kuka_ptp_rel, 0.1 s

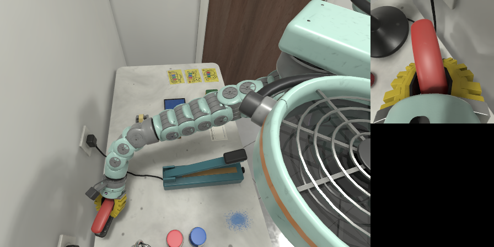R joints -35 24 -9 1 37 -20 107, 495 506 111, -24 64 -73, 94 35 0, 20. Torso joints 583. Camera 240 465 797, 33 -45 -83, -78 -63 3

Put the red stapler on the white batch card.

PTP_REL {A1 -0.25, A2 0.10, A3 0.16, A4 -0.01, A5 0.10, A6 -0.08, A7 0.09}
GRIP(7.0)
SET_torso({t1 7.9})
